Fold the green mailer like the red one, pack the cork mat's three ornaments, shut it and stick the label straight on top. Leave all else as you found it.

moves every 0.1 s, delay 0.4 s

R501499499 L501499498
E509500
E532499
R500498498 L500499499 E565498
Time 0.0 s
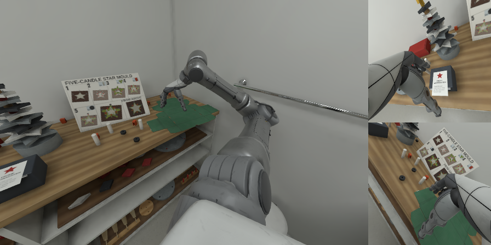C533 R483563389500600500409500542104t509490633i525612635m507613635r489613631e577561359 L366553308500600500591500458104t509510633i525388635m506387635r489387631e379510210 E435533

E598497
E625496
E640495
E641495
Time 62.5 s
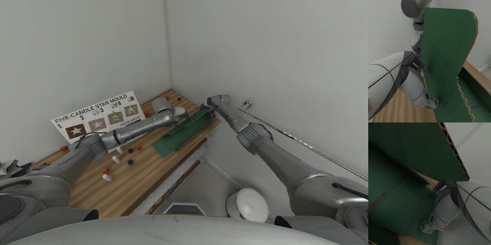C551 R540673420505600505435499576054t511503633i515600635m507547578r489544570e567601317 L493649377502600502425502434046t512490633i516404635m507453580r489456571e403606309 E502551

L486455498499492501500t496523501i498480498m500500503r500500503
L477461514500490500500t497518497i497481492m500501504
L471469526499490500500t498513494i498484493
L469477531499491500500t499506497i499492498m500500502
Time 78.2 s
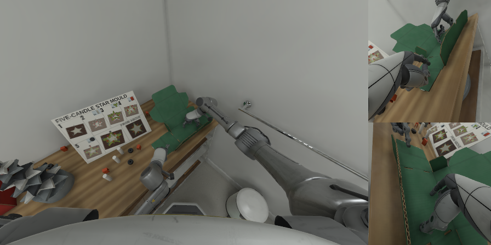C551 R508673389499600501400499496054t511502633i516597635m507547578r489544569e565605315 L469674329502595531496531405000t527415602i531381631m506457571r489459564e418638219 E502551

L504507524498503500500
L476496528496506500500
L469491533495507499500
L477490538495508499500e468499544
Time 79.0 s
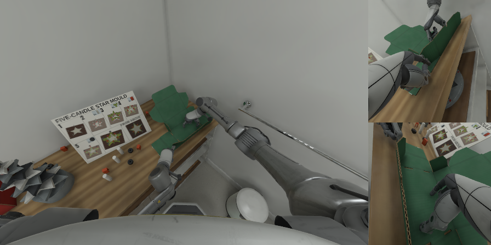C551 R508673389499600502400499496054t511502633i516597635m507547578r489544569e565605315 L475676333503596529493529405000t527415602i531382631m506457571r489459564e417639226 E502551

L510498520498512499500i500497499
L508499513498511498500
L507500510498510497500
L508500509497510496500i501498499
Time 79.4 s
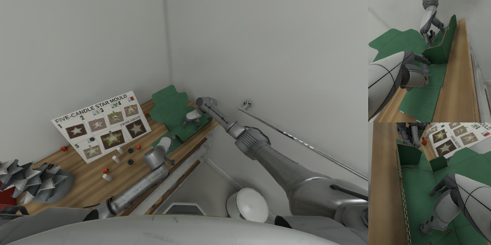C551 R508673389499600501400499496054t511502633i516597635m507547578r489544569e566605315 L475673347506597522474523406000t527415602i531383632m506457571r489459564e406637248 E502551

L511501510497513496500
L515503509497516495500
L515505506497516494500
L514505503497513495500i501500500
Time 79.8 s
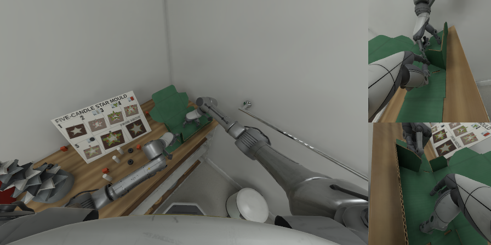C551 R508673389499600501400499496054t511502633i516597635m507547578r489544569e566605315 L479673353512598518460521411000t527415602i530381631m506457571r489459564e400633260 E502551

L512505499498508497500
L508504497499502499500
L498500497501494502500
L487496497502488504500i500501501
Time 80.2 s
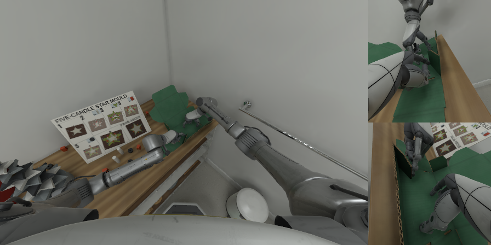C551 R508673389499600501400499496054t511502633i516597635m507547578r489544569e566605314 L485674355522597510443521420000t527415602i531380630m506457571r489459564e394627272 E502551

L481494498503485505500e507512474
L481495497503484505500i500502501
L483498490503484504500i500501500
L485501483503483504500
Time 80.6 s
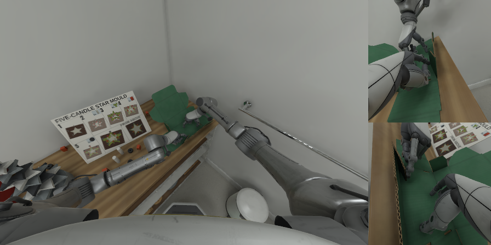C551 R508673388499600501400499496054t511502633i516597635m507547578r489544569e566605314 L486675354521597510444521419000t527415602i531380630m506457571r489459564e395627273 E502551

L486502479504482504500
R502512497 L485501479504482503500
R503494497 L480492481502485502500
R503472497 L477481483500488501500
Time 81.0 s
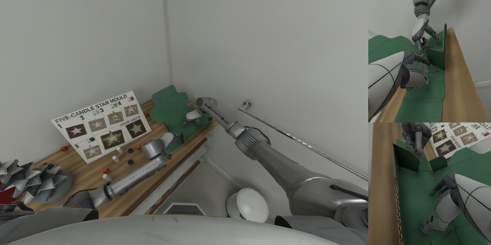C551 R508673388499600501400499496054t511502633i516597635m507547578r489544569e566605314 L478673351513598518463521410000t527415602i531382631m506457571r489459564e399632261 E502551

R501451498t500499500i500501500m500500502r500499502 L482469485499488501500
R501444496t500499500 L490462485498488501500e511503497
R502445496 L495459487497488501500e517505505
R502449498 L497460489497488501500e523506510
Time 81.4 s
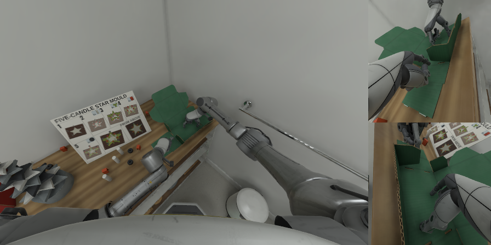C551 R509673387500600500400500496053t511504634i516598636m507547578r489544569e567606313 L472672343506597523482524405000t527415602i531381631m506457571r489459564e406637242 E502551

R501469499 L499460491497488501500e527506513
R500489499 L499463492497489501500
L499476494497493501500
L499491496
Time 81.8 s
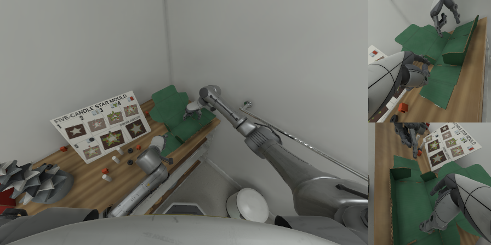C551 R510649386501600501400501496053t511503634i516599636m507547580r489543571e575603313 L466655336501598521500521402000t527415602i531381631m506457571r489459564e410638238 E502551

hold
hold
hold
hold
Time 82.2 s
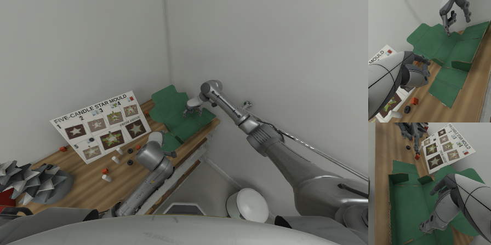C551 R509644386501600501400501496053t511503634i516599636m507547580r489543571e576601314 L466643333498599517512517402000t527415602i531381631m506457571r489459564e419641242 E502551

L500499499
R500499498
hold
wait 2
Lt500502502m500500499
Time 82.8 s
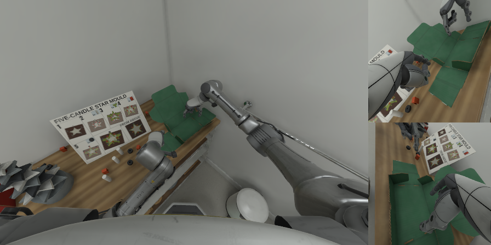C551 R510644386501600501400501496053t511503634i516599636m507547580r489543571e577601314 L466643333498599517512517402000t527415602i531381631m506457571r489459564e420641242 E502551

Lt496514515i498502502m500502510r500502505
Lt489550533i495506504m500489542r500501529
Lt485577531i495505503m500455561r499479558
Lt486576515i496505502m502432551r499441560
Lt492549499m501450522r500435536
Lt497524495m500478503
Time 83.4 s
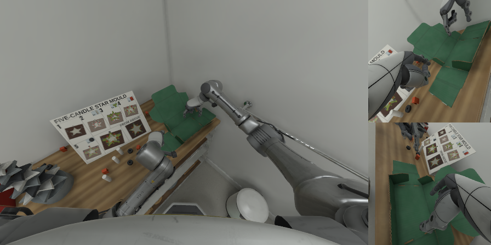C551 R510644386501600501400501496053t511503634i516599636m507547580r489543571e577601314 L466643333498599517512517402000t526418606i531381631m506458572r489460565e420641242 E502551

Lm500488499r501483499
Lr500488499
Lt500501500
Lr500494499
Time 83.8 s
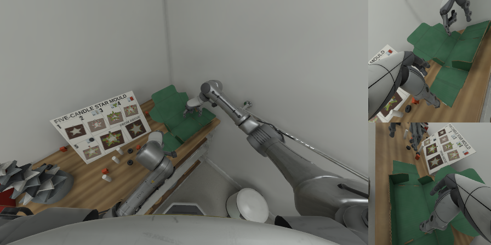C551 R510644386501600501400501496053t511503634i516599636m507547580r489543571e577601314 L466643333498599517512517402091t510501636i525388635m507399636r488411633e420641242 E502551

Ri501501500m500500501
Rt499497500i503504500m499501512r500499505
Rt499492501i505507501m498511534r499502527
Rt498489500i506508501m499541550r498531554
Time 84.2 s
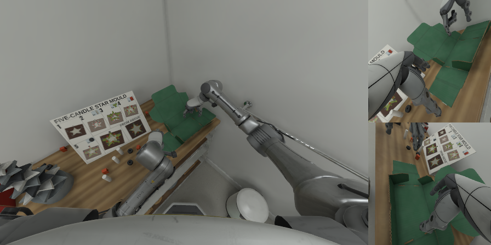C551 R510644386501600501400501496053t511503634i516599636m507547580r489543571e577601314 L466643333498599517512517402104t509511633i525388635m507388635r489389632e420641242 E502551

Rt499490499i506508499m500556541r498560552
Ri504506498m501546518r501560529
Rr501536506
Rm501514499r501518499
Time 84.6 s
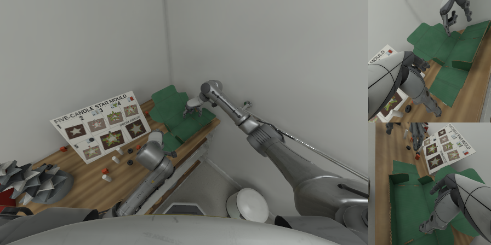C551 R510644386501600501400501496060t510499634i519603636m506548596r489541581e577601314 L466643333498599517512517402104t509510633i525388635m507388635r489387631e420641242 E502551

hold
Rr500506499
R503500497501502501500t501506501i500501499m500492500r500496499 L497495500
R507500495501506503500t501509501i500497499m500487500r500491500 L492489503
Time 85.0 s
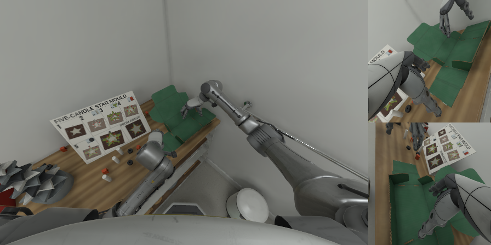C551 R510644386501600501400501496100t509490633i524608636m506604635r488604633e577601314 L466643333498599517512517402104t509510633i525388635m507388635r489387631e420641242 E502551

R509501493501509504500t502511500i500495499m500488500r500489500 L490485505
R509501492502510505500t502511500i500494499m500490500r500490500 L489484506
R510502492502510505500t502510500i501493499m500491500r500490500 L488484507
R510502492502510504500t502510500i500491500m500490500r500489500 L488483507
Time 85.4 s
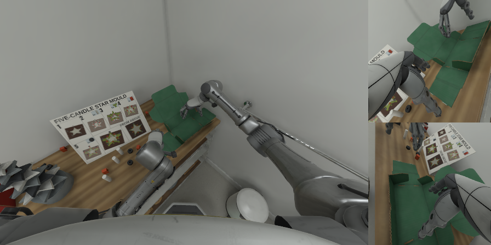C551 R510644385500600501400500497102t509491633i524607636m507611635r488611631e577601313 L465642333498599517512517402104t509510633i525388635m507388635r489387631e420641242 E502551

R510502492501510504500t502510500i500490500m500489500r500489500 L490487505
R510501492501510504500t502511500i500490500m500489500r500489500
R510501492502510505500t502511500i500490500m500489500r500489500
R509501492502510505500t502510500i500489500m500489500r500489500
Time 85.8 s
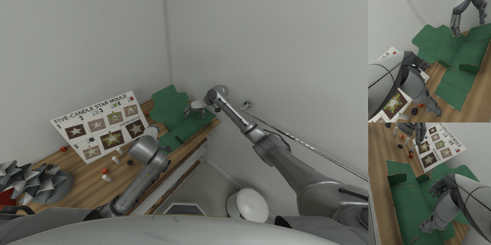C551 R514644383494600504401493511076t511505634i525600636m507595635r488597631e584608306 L460636336498599517512517402104t509510633i525388635m507387635r489387631e419640247 E502551

R510501493502510504500t501509500i500489500m500494500r500489500
R509502493502510504500t501508500i500489500m500495500r500495500 L500499499
R509502492502509504500t499500500i500498500m500499500r500496500
R509501492502509504500t500508498i500495499m500495499
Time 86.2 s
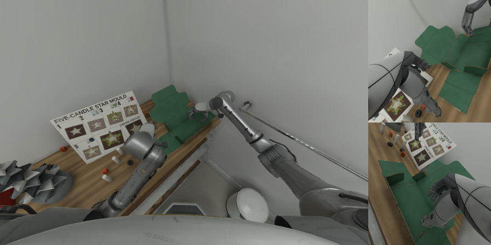C551 R518645380488599507404487526049t513519634i525587635m507581635r489583632e589614297 L458633338498599517512517402104t509510633i525388635m507387635r489387631e418640250 E502551

R509501492502510504500t500500501i500497500m500498500
R509502492501510505500t499500500i500499500m500499500
R509503492501510505500t500508499i499494499m500498500
R509503493502510504500t500501500i500499500m500500501
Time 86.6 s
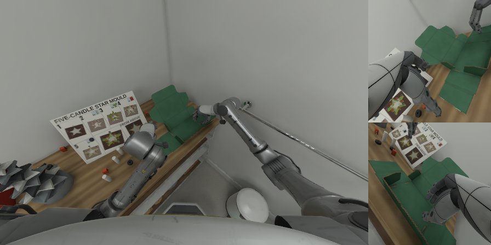C551 R522646378483598512410480539030t515527634i525575636m507574635r489574632e591620288 L458633338498599517512517402104t509510633i525388635m507387635r489387631e418640250 E502551

R509504493502510504500t500505499i500497500m500499500
R508505493502510504500t499496501i501502501m500501500
R506510495502509504500
R503515498501508503500
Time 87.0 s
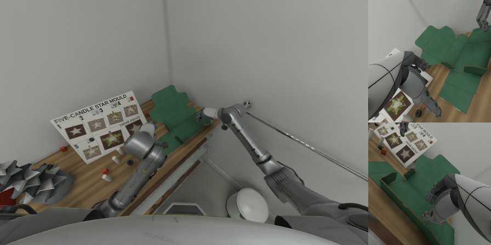C551 R525647375479596517419473552025t515530634i524572635m507571635r489572631e592625278 L458633338498599517512517402104t509510633i525388635m507387635r489387631e418640251 E502551

R499520501501505502500
R496522504
R494521505
R495517504
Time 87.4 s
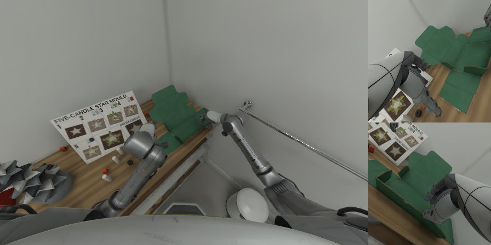C551 R529650373476594523429467562024t515531634i525571636m507571635r489572631e590630268 L458633338498599517512517402104t509510633i525388635m507387635r489387631e418640251 E502551

R496516503
R496515503
R495515503
R495515504
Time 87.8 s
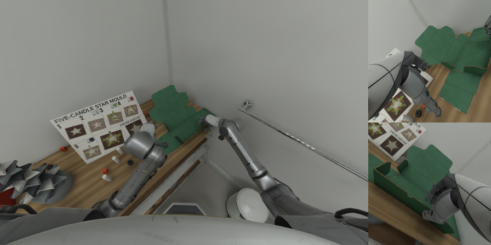C551 R528659375475594525432465565025t515530634i525571636m507571635r489572631e586632266 L458633338498599517512517402104t509510633i525388635m507387635r489387631e418640251 E502551

R496516504
R496516504500501500500
R497512502
R498505500
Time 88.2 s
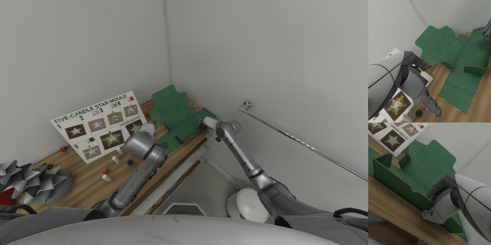C551 R526666377475594525432465565025t515530634i525571636m507571635r489572631e584633267 L458633338498599517512517402104t509510633i525388635m507387635r489387631e418640251 E502551

Rt500501500i500497500m500499500r500498500
Rt500501500i500497499r500497500
Rt501509498i499493498m500497499
Rt501517495i499490497m500495498
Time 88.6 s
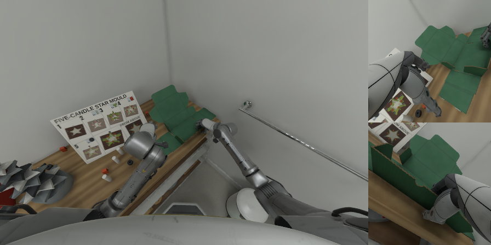C551 R525672379475594525433465565024t515531634i525571636m507571635r489572631e582633268 L458633338498599517512517402104t509510633i525388635m507387635r489387631e418640251 E502551

Rt502520494i498489497m500494498
Rt501513496
Rt497487504i501507502m500502502r500498500
R500498499i501506502m500500502r500497500
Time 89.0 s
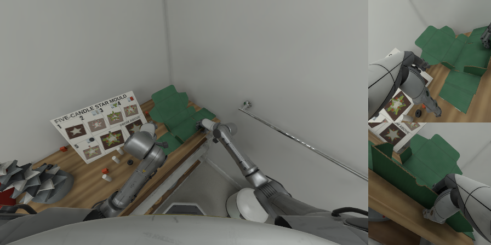C551 R525672379476594525433465565017t516535633i525567635m506570635r489569631e581633269 L458633338498599517512517402104t509510633i525388635m507387635r489387631e418640251 E502551

Rt499498501i501500500m500501501r500494500
Rt501513496i499491498m500497499r500498500
Rt501516495i499490497m500497498r500497500
Rt501516494i499491497m500495498
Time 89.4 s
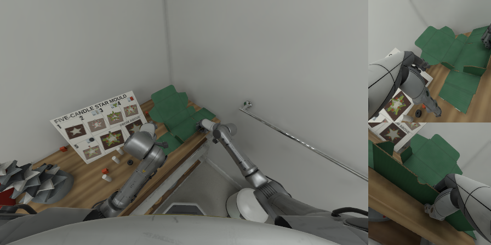C551 R524673378475594525433465565001t518546631i524562634m506565633r489569631e581633268 L458633338498599517512517402104t509510633i525388635m507387635r489387631e418640251 E502551

Rt501514494i499490496r500497500
Rt500514494i498489496m500497499r500497500
Rt500514494m500497499
Rt500514494i498488496
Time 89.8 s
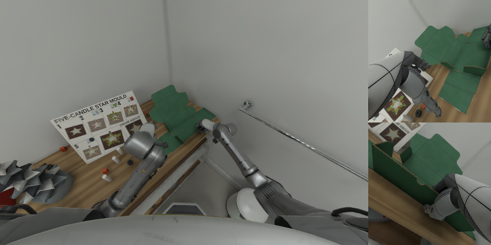C551 R524673379475594525433465565001t518546631i524562634m507564634r489564632e581633268 L458633338498599517512517402104t509510633i525388635m507387635r489387631e418640251 E502551

Rt500515494m500497499r500498500
Rt500515493i499488495m499496499
Rt500516493
R499499497t500516493i499487495r500495498
